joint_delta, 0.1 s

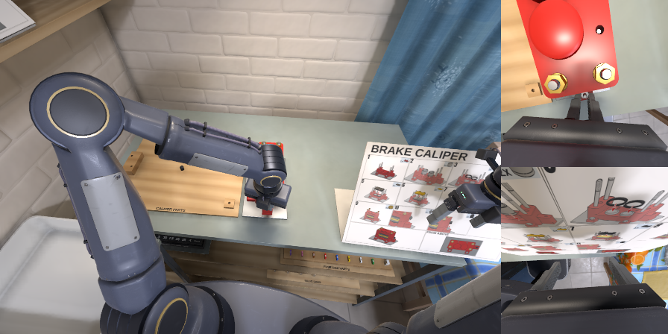R joints -32 18 -69 97 1 65 -42, 382 -420 967, 0 1 -100, 12 -99 -1, 92. L joints -5 33 36 117 -51 54 64, 378 33 891, 16 -2 -99, -16 -99 0, 13. Torso joints 452. Base. Head 12 50. Camera 47 15 1461, 62 13 -77, 20 -98 0

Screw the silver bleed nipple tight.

L596510577501502494166487 B500500500
